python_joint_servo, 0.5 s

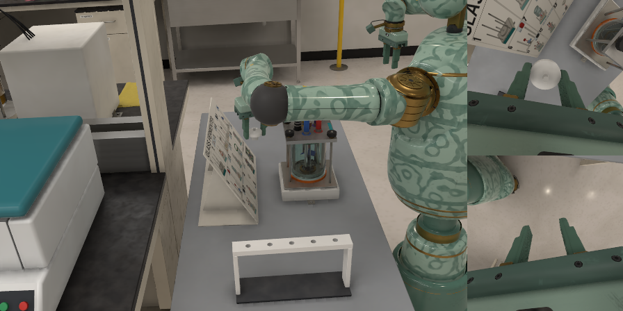R joints 106 75 -94 117 -123 117 -58, 389 -365 341, 0 0 -100, 88 -48 0, 44. L joints 110 60 -107 110 119 -90 48, 466 290 306, 15 -7 -99, -45 -89 -1, 42. Torso joints 399. Base. Camera -416 1252 982, 62 -61 -50, -72 -69 -6
right.servo_j([1.850, 1.304, -1.637, 2.035, -2.155, 2.046, -1.021])
right.gripper.move(0.044)
left.servo_j([1.921, 1.051, -1.875, 1.918, 2.069, -1.564, 0.844])
left.gripper.move(0.042)
torso.move(0.399)
base.move(0.000, 0.000, 0.000)

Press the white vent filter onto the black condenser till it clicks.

right.servo_j([1.847, 1.305, -1.634, 2.035, -2.155, 2.044, -1.022])
left.servo_j([1.991, 0.661, -1.837, 1.786, 2.197, -1.590, 1.093])
left.gripper.move(0.032)
